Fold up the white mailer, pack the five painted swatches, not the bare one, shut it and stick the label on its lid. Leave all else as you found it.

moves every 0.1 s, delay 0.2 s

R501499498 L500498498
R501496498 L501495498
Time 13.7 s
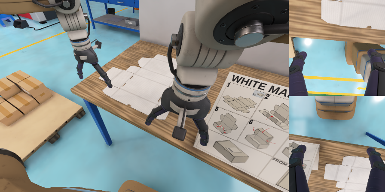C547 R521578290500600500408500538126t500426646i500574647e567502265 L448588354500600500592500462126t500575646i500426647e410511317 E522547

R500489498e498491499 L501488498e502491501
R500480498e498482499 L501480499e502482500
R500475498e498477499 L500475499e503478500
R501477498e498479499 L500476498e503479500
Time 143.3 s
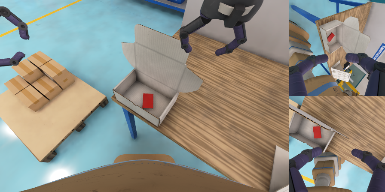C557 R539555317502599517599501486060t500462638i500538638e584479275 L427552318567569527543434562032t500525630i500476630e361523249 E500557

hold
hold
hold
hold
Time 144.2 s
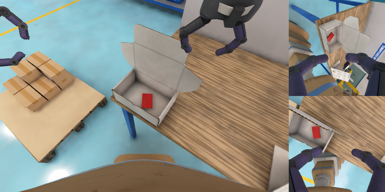C557 R539555317502599517599500486060t500462638i500538638e586479275 L428552318567569527543434562032t500525630i500476630e363522249 E500557

B494465476
B493459472
B491452467
R503499498 B490448464
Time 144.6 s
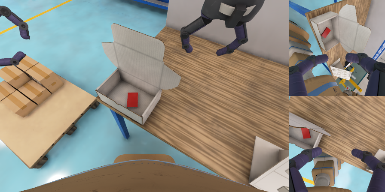C558 R539555317502599517599500486060t500462638i500538638e582479276 L428552318567569527543434562032t500525630i500476630e359522248 E500557

B489443460
B488439457
B487436455
B487434454
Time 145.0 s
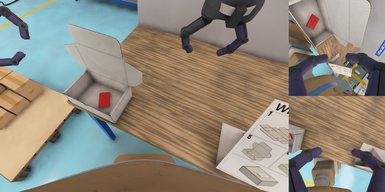C558 R540555317502599517599500486060t500462638i500538638e585479275 L428552317567569527543434562032t500525630i500476630e362522249 E500557

B486432453
B486430452
B486428450
B486431451
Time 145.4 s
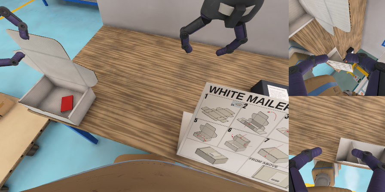C558 R539555317502599517599500486060t500462638i500538638e585479275 L427552317567569527543434562032t500525630i500476630e362523249 E500557

B486431452
B486432453
B487436456
B488440458
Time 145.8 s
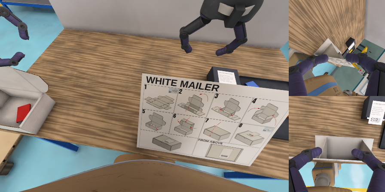C558 R539555317502599517599501486060t500462638i500538638e580479277 L427552317567569527543434562032t500525630i500476630e357523247 E500557

B489442460
B490448464
B491453467
B492459471
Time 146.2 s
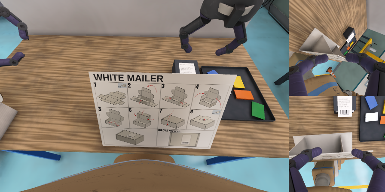C558 R539555317502599517599501486060t500462638i500538638e584479275 L427552317567569527543434562032t500525630i500476630e360523249 E500557

B494465476
B495471480
B496479485
B497485490
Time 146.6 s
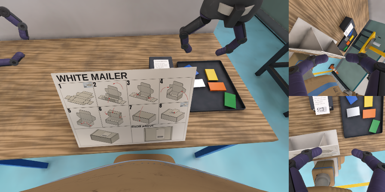C557 R539555317502599517599501486060t500462638i500538638e584479275 L427552318567569527543434562032t500525630i500476630e360523249 E500557

hold
hold
hold
hold
